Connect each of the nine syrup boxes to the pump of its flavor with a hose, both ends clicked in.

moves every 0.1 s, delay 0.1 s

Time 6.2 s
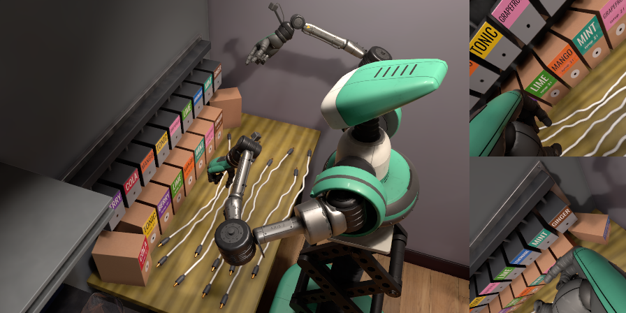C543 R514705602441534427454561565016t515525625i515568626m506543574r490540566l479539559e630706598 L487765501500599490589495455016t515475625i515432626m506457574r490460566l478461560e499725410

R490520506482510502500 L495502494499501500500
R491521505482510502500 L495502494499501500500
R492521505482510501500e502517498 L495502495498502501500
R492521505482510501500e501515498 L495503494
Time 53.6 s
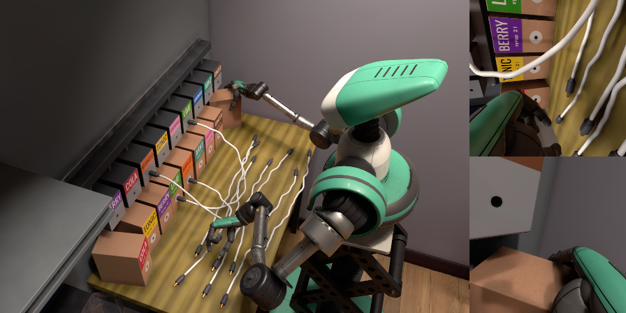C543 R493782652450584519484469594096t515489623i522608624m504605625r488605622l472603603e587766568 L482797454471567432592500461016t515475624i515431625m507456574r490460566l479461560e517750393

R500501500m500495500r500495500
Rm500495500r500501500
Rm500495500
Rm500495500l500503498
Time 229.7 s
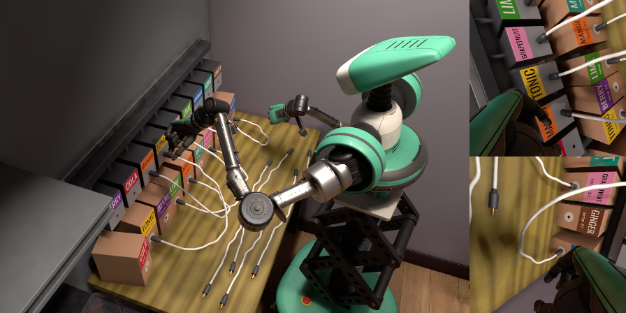C543 R549777606524563574406533503016t515525625i515569626m507543575r490541566l478539559e631777582 L450727494446563444547467418016t515475624i515431626m506456574r490460566l479461559e513722431

R513509494501511507500 L518521457505481504500
R513510493501511506500 L520528456505482504500
R511512493501511506500 L521533457505483504500
R510512494501511506500 L522536460504484504500
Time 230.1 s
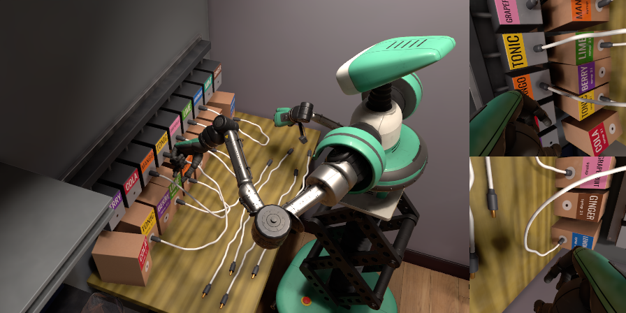C543 R555781604529565570404523518016t515525625i515569626m507543575r490541566l478539559e638779578 L457736477458565436569476431016t515475624i515431626m506456574r490460566l479461559e523717415

R508513494502511505500 L523538464504485504500
R507513494502510505500 L524540467504487504500
R505513494502510505500 L526543470503488504500
R504513494502509505500 L527545473503488504500
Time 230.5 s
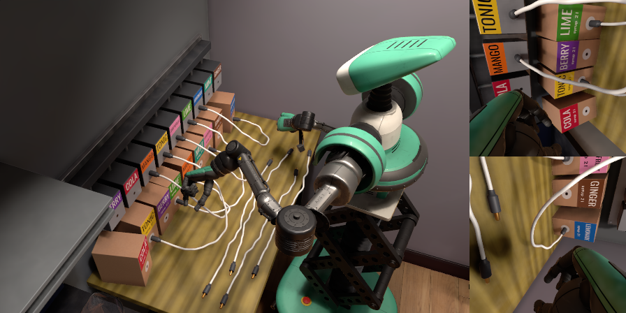C543 R558786601534566567407515532016t515525625i515569626m507543575r490541566l478539559e642780574 L467751461468566432583485446016t515475624i515431626m506456574r490460566l479461559e535704404

R503513493502509504500 L528547478503489504500
R502512494502509504500 L529548482503490504500
R501512494502509504500 L531548487502490504500
R500511494502509504500 L532548490502491504500
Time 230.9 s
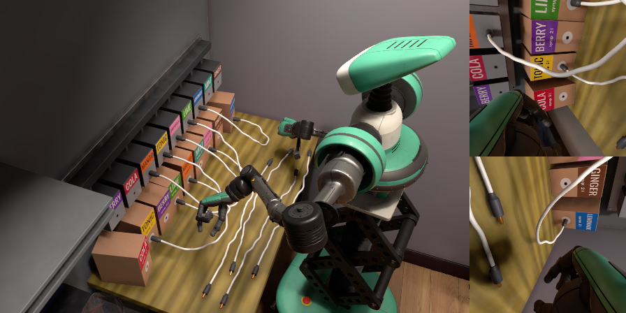C543 R560791599538567564411508545016t515525625i515569626m507543575r490541566l478539559e643781570 L478770452474567430591492458016t515475624i515431626m506456574r490460566l479461559e539699402

R499510495502508504500 L532548495501492504500
R499509495502507503500 L531545499501493504500
R498507495502506502500 L527538502501494503500
R498505497501505502500 L521529503501495502500
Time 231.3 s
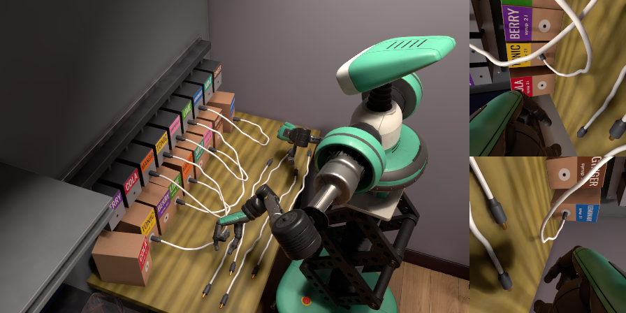C543 R560796596542567562416502555016t515525625i515569626m507543575r490541566l478539559e641781566 L491789449478567429595498469016t515475624i515431626m506456574r490460566l479461559e535710404

L512516502
R500501500
hold
hold
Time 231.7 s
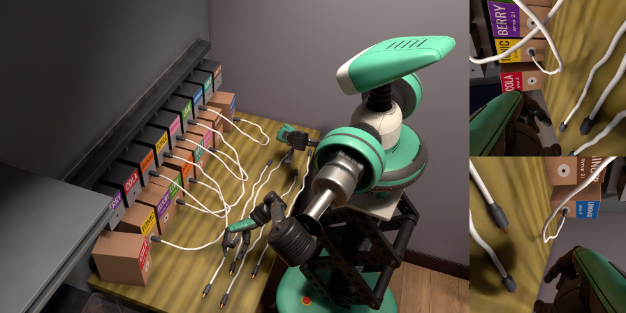C543 R559797595543567560419500558016t515525625i515569626m507543575r490541566l478539559e640781565 L497797450480567428596500473016t515475624i515431626m506456574r490460566l479461559e533718406

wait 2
L500500500
Le503503498
hold
L501500499
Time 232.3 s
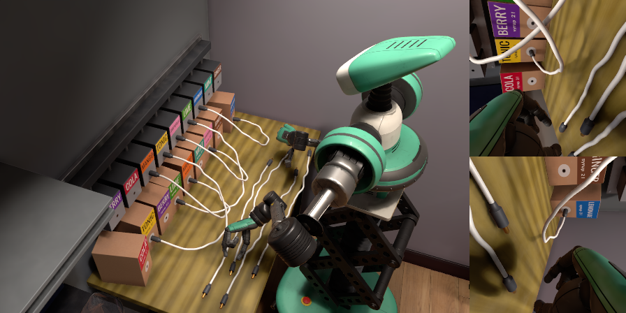C543 R559797595543567560419500558016t515525625i515569626m507543575r490541566l478539559e640781565 L497797450480567428596500473016t515475624i515431626m506456574r490460566l479461559e534718406

Le504503498
hold
L501501498e507506496
Le507506496
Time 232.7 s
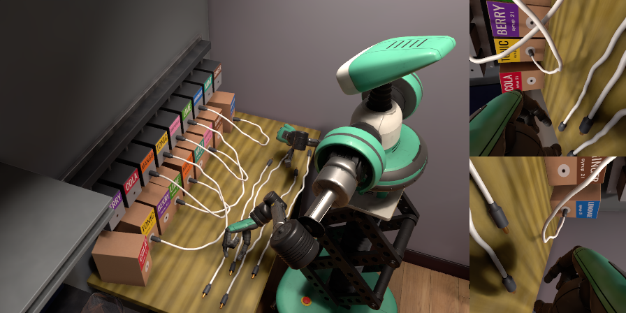C543 R559797595543567560419500558016t515525625i515569626m507543575r490541566l478539559e640781565 L497797450480567428596500473016t515475624i515431626m506456574r490460566l479461559e535720405

Le508508497
L499498500e511510496
L500499499500499500500e516515494
Le521520493
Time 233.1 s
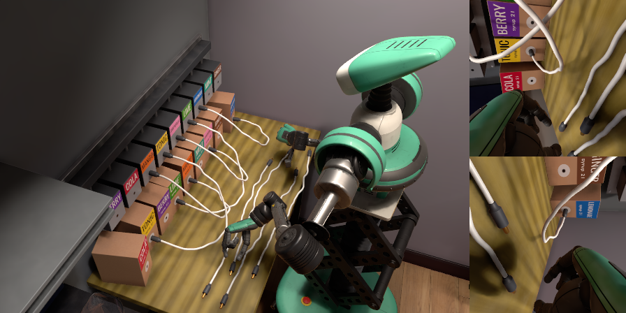C543 R559797595543567560419500558016t515525625i515569626m507543575r490541566l478539559e640781565 L497797450480567428596500473016t515475624i515431626m506456574r490460566l479461559e539723403

Le527525493
Le533530494
Le537532496
L501500499e539534500
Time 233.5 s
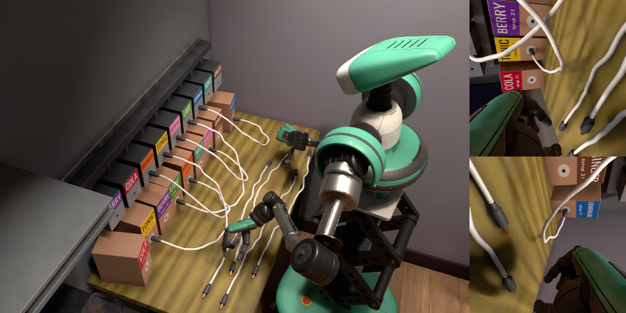C543 R559797595543567560419500558016t515525625i515569626m507543575r490541566l478539559e640781565 L497797450480567429596500473016t515475624i515431626m506456574r490460566l479461559e549732401

Le536530503
L500500499e523518503
Le509507502
hold
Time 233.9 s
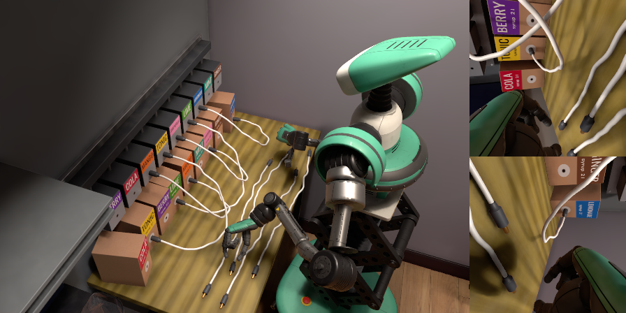C543 R559797595543567560419500558016t515525625i515569626m507543575r490541566l478539559e640782565 L497797450480567429596500473016t515475624i515431626m506456574r490460566l479461559e562743401

hold
hold
R501510502 L500508501
R502520505 L499517502
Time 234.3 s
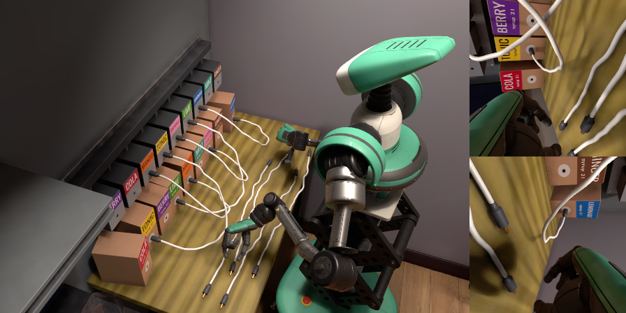C543 R559797595543567560419500558016t515525625i515569626m507543575r490541566l478539559e640782565 L496797450480567429596500473016t515475624i515431626m506456574r490460566l479461559e563744401

R502530506 L498525502
R501533505 L498529503
R501531503 L499528502
R501523501 L499523501500500500500
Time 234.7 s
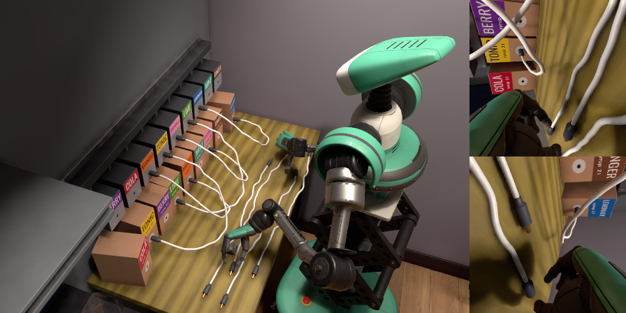C543 R560809598543567560419500558016t515525625i515569626m507543575r490541566l478539559e643781565 L496807451480567428596500473016t515475624i515431626m506456574r490460566l479461559e563748404

R501512500 L497514501
L496507501
L497504501500501500500
L499505500500502500500
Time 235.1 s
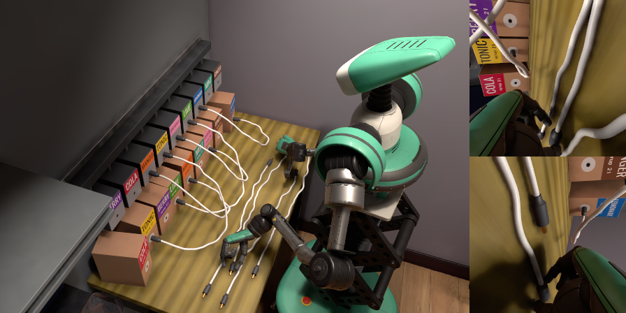C543 R560814598543567560419500558016t515525625i515569626m507543575r490541566l478539559e644781565 L494813451480567428596500473016t515475624i515431626m506456574r490460566l479461559e564752406

hold
L500501500
Ri501499499
Lt502499500
hold
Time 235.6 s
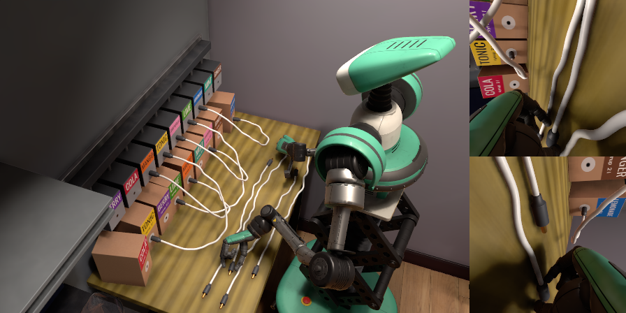C543 R560814598543567560419500558015t515525625i515568625m507543575r490541566l478539559e644781565 L494814451479567429596500472016t514475624i515431626m506456574r490460566l479461559e564752406

R500501500t501505500i500496500 L501501499t501495500i500506500
R500502499i499497501 L502502499
Rt501506500i500497500 L503503499t501495500i500506500
Rt501505500i501494500 L504503499t501495500i501508500
